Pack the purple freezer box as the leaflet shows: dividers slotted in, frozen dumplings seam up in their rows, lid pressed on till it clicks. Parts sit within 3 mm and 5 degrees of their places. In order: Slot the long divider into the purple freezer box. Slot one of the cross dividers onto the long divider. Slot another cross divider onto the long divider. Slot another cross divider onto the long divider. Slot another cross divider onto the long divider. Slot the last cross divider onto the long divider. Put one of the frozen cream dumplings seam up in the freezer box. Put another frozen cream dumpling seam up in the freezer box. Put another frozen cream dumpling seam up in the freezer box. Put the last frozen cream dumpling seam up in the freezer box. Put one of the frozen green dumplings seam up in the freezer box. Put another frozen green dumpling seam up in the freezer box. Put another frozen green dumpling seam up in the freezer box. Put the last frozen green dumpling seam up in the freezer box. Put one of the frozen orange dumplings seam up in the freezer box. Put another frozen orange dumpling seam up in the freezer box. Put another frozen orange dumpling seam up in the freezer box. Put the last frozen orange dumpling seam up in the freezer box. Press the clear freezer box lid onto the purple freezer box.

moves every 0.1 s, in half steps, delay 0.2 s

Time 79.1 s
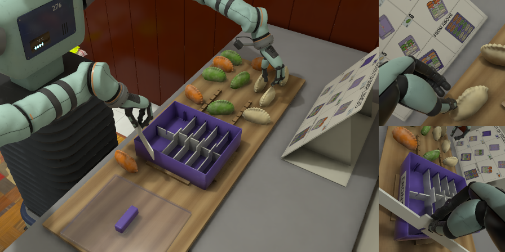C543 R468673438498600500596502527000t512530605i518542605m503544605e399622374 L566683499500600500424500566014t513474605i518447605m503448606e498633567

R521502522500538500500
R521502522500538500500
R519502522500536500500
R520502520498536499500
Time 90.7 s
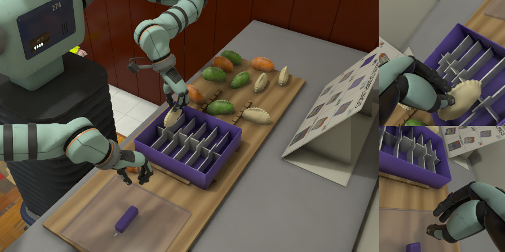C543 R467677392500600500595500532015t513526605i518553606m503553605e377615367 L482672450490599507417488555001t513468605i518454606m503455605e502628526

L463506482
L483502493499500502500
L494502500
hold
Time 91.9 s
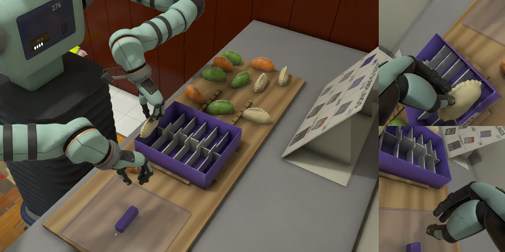C543 R467677392500600500595500532015t513526605i518553606m503553605e377615367 L474674445488599508417486554001t513468605i518454606m503455605e500627517

L498506501501504496500
L498512501500508494500
L498522501
L499532504
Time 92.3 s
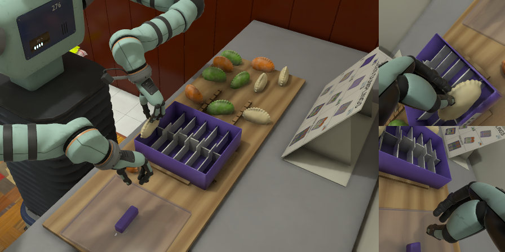C543 R467677392500600500595500532015t513526605i518553606m503553605e377615367 L474675444491599508418488556001t513468605i518454606m503455605e500628517

L499540502e495534505
L498544501e493538504
L498540501
L499534502
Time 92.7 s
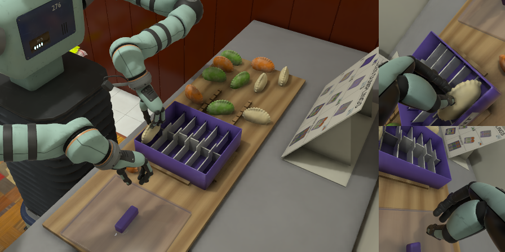C543 R467677392500600500595500532015t513526605i518553606m503553605e377615367 L473683444491599508419488557001t513468605i518454606m503455605e498635518

L499528502
L499522502500500500500t501496499m500501500
L497514503t500499500i500501500
L499508502t500501500i500499500m500499500
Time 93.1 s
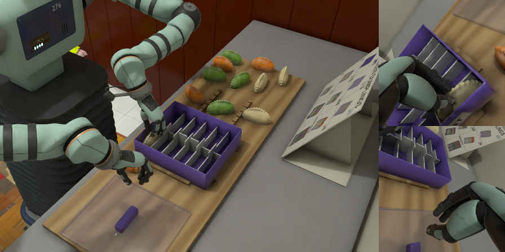C543 R467677392500600500595500532015t513526605i518553606m503553605e377615367 L474689445491599508419488557001t513468605i518454606m503454606e497639519

L499504502t500501500i500499500
Lt500502500i500498500m500498500
Lt500502500i500497500m500497500
L499502502t500504500i500494500m500494500
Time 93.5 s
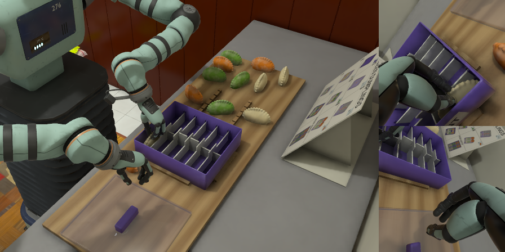C543 R467677392500600500595500532015t513526605i518553606m503553605e377615367 L473690445491599508419488557004t513470605i518453606m503453606e497640519

Li500495500
Li500497500m500497500
L499500502
L498478501
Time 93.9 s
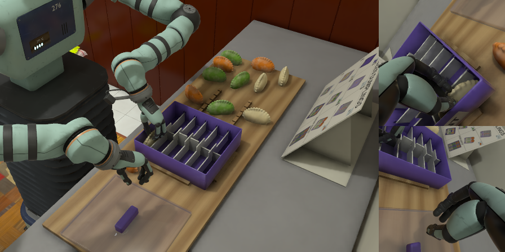C543 R467677392500600500595500532015t513526605i518553606m503553605e377615367 L474690445491599508419488557012t513473605i518448606m503448606e497640519

L498452501
L499456502495500495500
L503480505490502489500t500499500
L517494513489510489500
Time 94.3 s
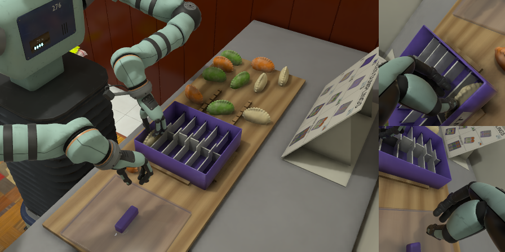C543 R467677392500600500595500532015t513526605i518553606m503553605e377615367 L473684444492599508419489557013t513474605i518448606m503448606e498635518

L539498519490520489500
L557500526493528494500
L567502530497534497500
L572502532500536500500
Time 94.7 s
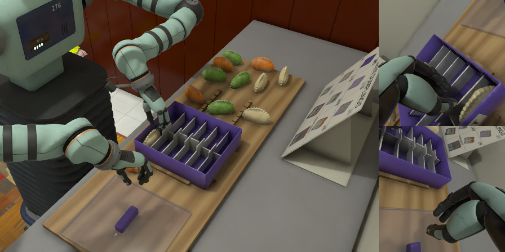C543 R467677392500600500595500532015t513526605i518553606m503553605e377615367 L482682448500600500427500568013t513473605i518448606m503448606e501636529

L573502530500536500500
L571500527500536500500
L571502529500536500500
L573502530500536500500
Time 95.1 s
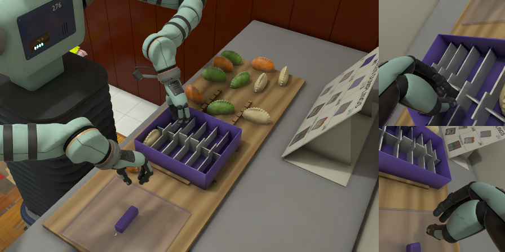C543 R467677392500600500595500532015t513526605i518553606m503553605e377615367 L498682454500600501448499585013t513473605i518448606m503448606e503633546

L573500530500536500500
L573500530498536499500
L571500529498536499500
L573502530500536500500
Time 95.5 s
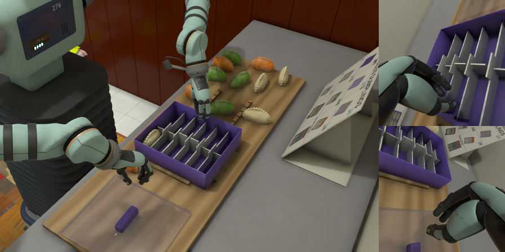C543 R467677392500600500595500532015t513526605i518553606m503553605e377615367 L512682459500600501470499595013t513473605i518448606m503448606e502628555

L573502530501536498500
L571502529501536498500
L571500527500536500500
L571502527500536500500
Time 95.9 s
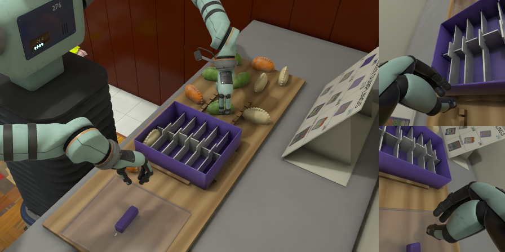C543 R467677392500600500595500532015t513526605i518553606m503553605e377615367 L530682466500600500500500600013t513473605i518448606m503448606e502629555

L569504527501536498500
L568504526501534498500
L564504525501532498500
L547504519501524498500
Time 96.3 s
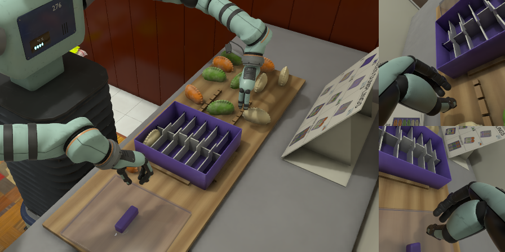C543 R467677392500600500595500532015t513526605i518553606m503553605e377615367 L546682472499600500527500596013t513473605i518448606m503448606e503632543

L527504513501516498500
L513502507
L501502502503502497500
hold
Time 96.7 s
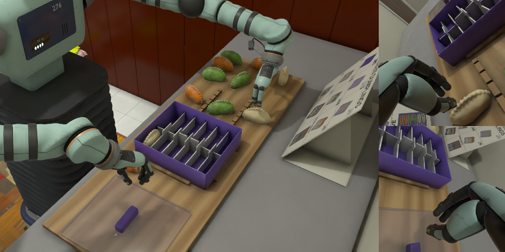C543 R467677392500600500595500532015t513526605i518553606m503553605e377615367 L554683475499600499539502592013t513473605i518448606m503448606e502631528

hold
hold
hold
hold
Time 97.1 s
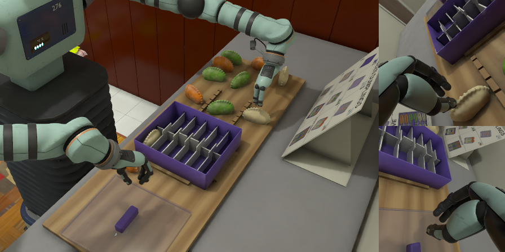C543 R467677392500600500595500532015t513526605i518553606m503553605e377615367 L554683475500600500539500592013t513473605i518448606m503448606e502631528

L496500501
hold
L498500501
hold
hold
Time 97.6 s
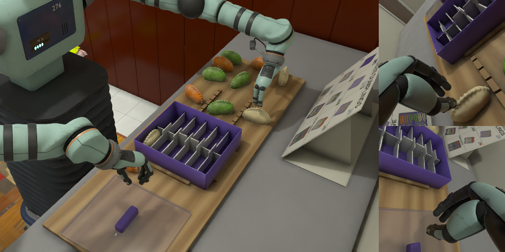C543 R467677392500600500595500532015t513526605i518553606m503553605e377615367 L554683475500600500539500592013t513473605i518448606m503448606e502631528

L498514501
L495526503
L495530503500498500500
L498530501t500496500i500504500m500504500
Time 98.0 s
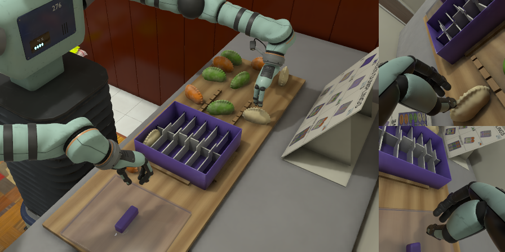C543 R467677392500600500595500532015t513526605i518553606m503553605e377615367 L554685475500600500539500592013t513473605i518448606m503448606e502632527

L498524501t500494500i500506500m500506500
L498516501t500494500i500507500
L498510501t500494499i500507499m500506499
L498504501t500497499i499503499m500501499
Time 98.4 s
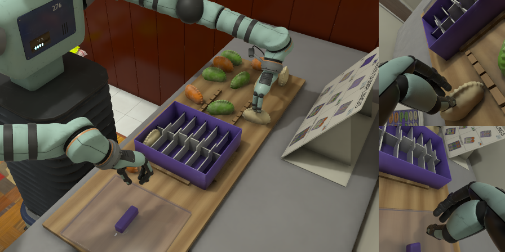C543 R467677392500600500595500532015t513526605i518553606m503553605e377615367 L554691475500600500539500592005t513469605i518452606m503452606e500633523

Lt500494498i499503498m500501499
hold
L498498501
L498488501t501495498m500502499
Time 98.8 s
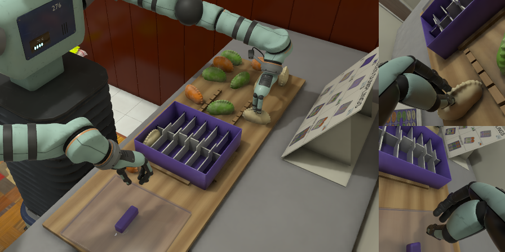C543 R467677392500600500595500532015t513526605i518553606m503553605e377615367 L554691475500600500539500592002t513468605i518454605m503453605e500633522

L496472501
L490444497500496500500
R498500501 L479424494500490500500
L458426485500478500500e511470590
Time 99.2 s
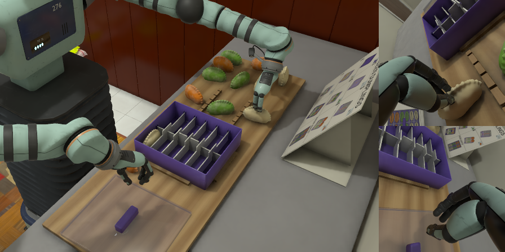C543 R467677392500600500595500532015t513526605i518553606m503553605e377615367 L554687475500600500538500592002t513467604i518453605m503453605e502632530

L439442473498468501500e506470586
L430466469498464501500e500476570
L428488468498462501500
L426498468498462501500
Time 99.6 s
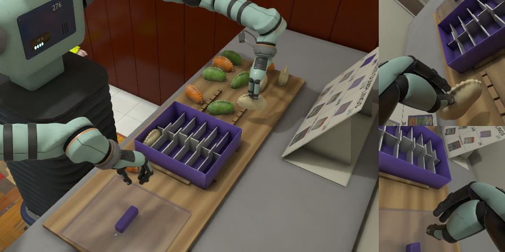C543 R467677392500600500595500532015t513526605i518553606m503553605e377615367 L544673470501600501520499598001t513467604i518454605m503453605e503626548

L426500466499462502500
L428498466499462502500
L428498466498462501500t500496499
L426500468498462501500
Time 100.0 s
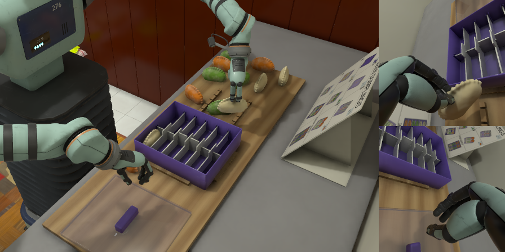C543 R467677392500600500595500532015t513526605i518553606m503553605e377615367 L528672463501600501491499600001t513467604i518454605m503453605e503621554

L426502468499462502500
L428500466499462502500
L430500467499462502500
L428500466500462500500
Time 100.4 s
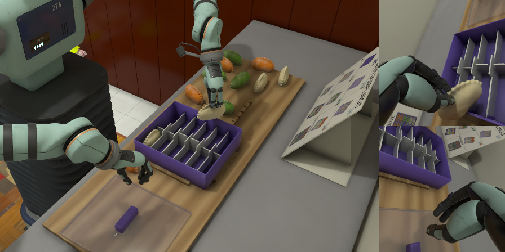C543 R467677392500600500595500532015t513526605i518553606m503553605e377615367 L513672456500600501463499593002t513468604i518454605m503453605e504619549

L428500466498462499500
L428502466498460499500
L430504467500460500500
L432508469500462500500
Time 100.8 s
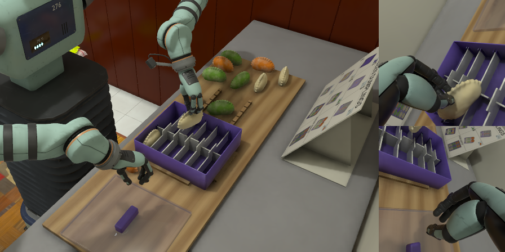C543 R467677392500600500595500532015t513526605i518553606m503553605e377615367 L495672447500600500435500576002t513468604i518454605m503453605e504620536

L435510470500466500500
L452508479500474500500
L470506488500484500500
L485504496500492500500
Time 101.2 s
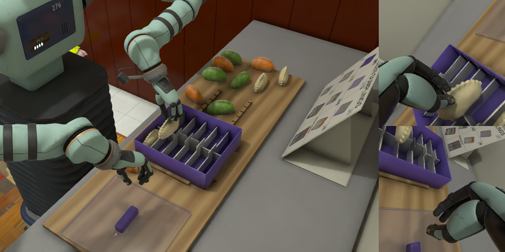C543 R467677392500600500595500532015t513526605i518553606m503553605e377615367 L483673441500600500420500559002t513468604i518454605m503453605e501619518

hold
hold
hold
hold
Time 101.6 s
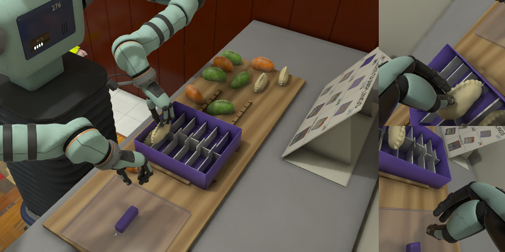C543 R467677392500600500595500532015t513526605i518553606m503553605e377615367 L480674440500600500416500555002t513468604i518454605m503453605e500619516

hold
hold
L499502504
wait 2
L499500502
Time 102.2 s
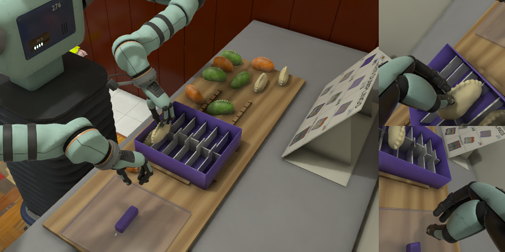C543 R467677392500600500595500532015t513526605i518553606m503553605e377615367 L480674440500600500416500555002t513468604i518454605m503453605e500619516

hold
L500506500503502497500
L500512500506504493500
L498522499
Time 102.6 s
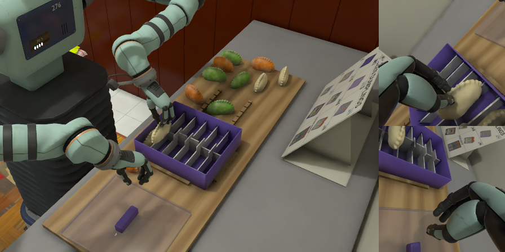C543 R467677392500600500595500532015t513526605i518553606m503553605e377615367 L481674440501600501417500555002t513468604i518454605m503453605e500619515

L498532501
L499540502
L499544502
L498540501
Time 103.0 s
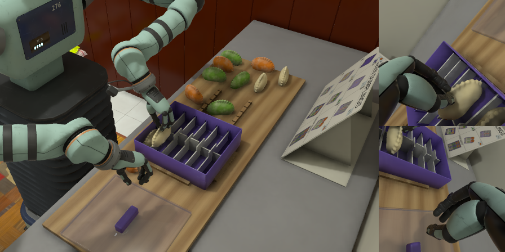C543 R467677392500600500595500532015t513526605i518553606m503553605e377615367 L481680440503600503417501556002t513468604i518454605m503453605e499623514

L498536501
L499528502
L499520504t499497499i500502500m500501500
L499514504t500499500i500501500
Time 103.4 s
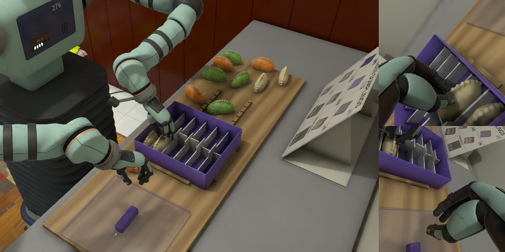C543 R467677392500600500595500532015t513526605i518553606m503553605e377615367 L481688440503600503417501556002t513468604i518454605m503453605e498629514

L499510502t500501500i500499500m500499500
Lt500501500
Lt500502500i500497500m500497500
Lt500503500i500497500m500497500
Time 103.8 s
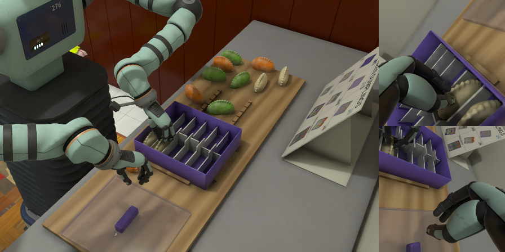C543 R467677392500600500595500532015t513526605i518553606m503553605e377615367 L481691440503600503417501556003t512469605i518453605m503453605e498630514

Lt500504500i500496500m500495500
hold
Li500498500
L499496502
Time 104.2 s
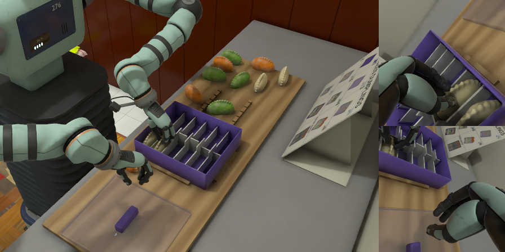C543 R467677392500600500595500532015t513526605i518553606m503553605e377615367 L481691440503600503417501556010t512472605i518449605m503449605e498630514

L499486502t501501500i500499500
L504474507497500503500
L519462522495500505500
L537460539497500505500
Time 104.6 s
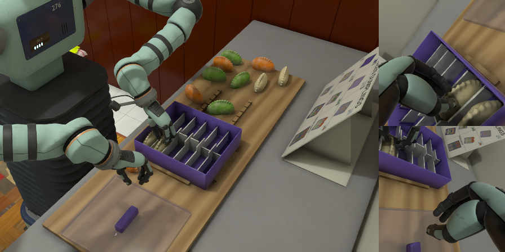C543 R467677392500600500595500532015t513526605i518553606m503553605e377615367 L481687440502600502417501556013t513474605i518448605m503447605e499628515

L557476557e523470576
L572494571e519478592
L577502576500498500500e511486598
L577502576e503486596
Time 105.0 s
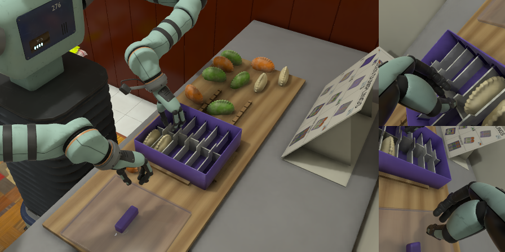C543 R467677392500600500595500532015t513526605i518553606m503553605e377615367 L491682449500600500417500556014t513474605i518448605m503447605e504623532

L577502576e498484593
L577502576e493482589
L577500576500498500500e487482581
L577500576e483480572
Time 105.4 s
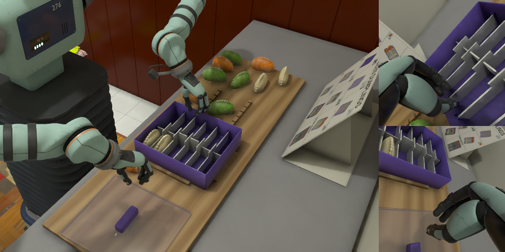C543 R467677392500600500595500532015t513526605i518553606m503553605e377615367 L508682466500600500417500556014t513474605i518448605m503447605e504619553

L577502576e481480565
L575502576e480478559
L575502576
L577500576500498500500
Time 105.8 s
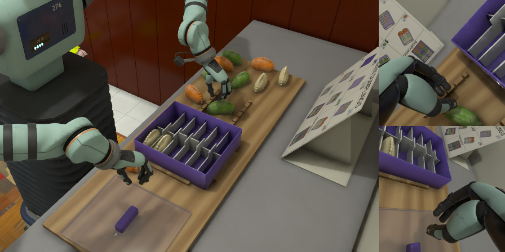C543 R467677392500600500595500532015t513526605i518553606m503553605e377615367 L526682483499600500417500555014t513474605i518448605m503447605e499615568

L577500576
L575502576501498498500
L576502574
L574502573
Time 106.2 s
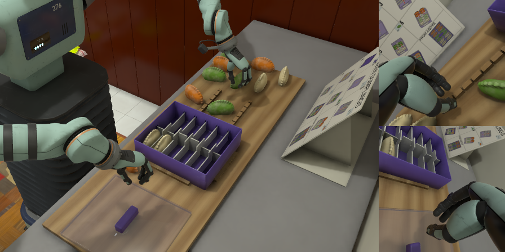C543 R467677392500600500595500532015t513526605i518553606m503553605e377615367 L545682501499600500416499554014t513474605i518448605m503447605e495612577

L568506570
L559506559500498500500
L541504540
L522504525
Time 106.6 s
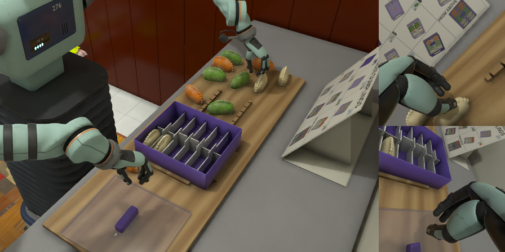C543 R467677392500600500595500532015t513526605i518553606m503553605e377615367 L559683515499600500416499554014t513474605i518448605m503447605e494612579

L508502510501500498500
hold
hold
hold
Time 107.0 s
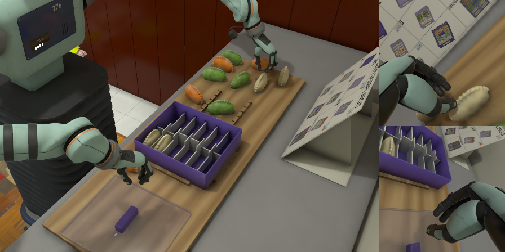C543 R467677392500600500595500532015t513526605i518553606m503553605e377615367 L564683519499600500416500554014t513474605i518448605m503447605e494613579

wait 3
L498500499
hold
hold
L498514499
L498526499
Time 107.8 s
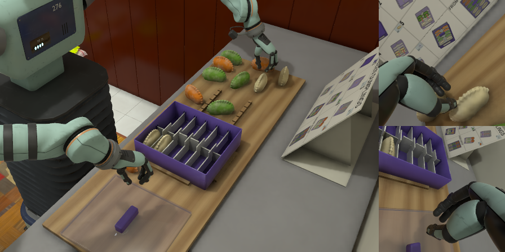C543 R467677392500600500595500532015t513526605i518553606m503553605e377615367 L564683519500600500416500554014t513474605i518448605m503447605e494613579

L498530501
L498530501t500497500i500503500m500503500
L498526499t500494500i500505500m500505500
L498518499i500505500m500505500
